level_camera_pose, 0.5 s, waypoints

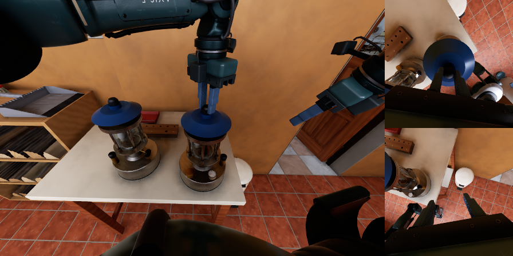R 302 197 283, -20 91 37, 88 0 47, 68. L 39 178 305, 0 100 0, 61 -1 -79, 26. Base. Camera 490, 0 64 77, 100 0 0
R575549321480591537588500547068 L510545326500600500561499421026 B500500500

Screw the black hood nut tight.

R576549321479591537588501548068 L510545326501600499458499409015
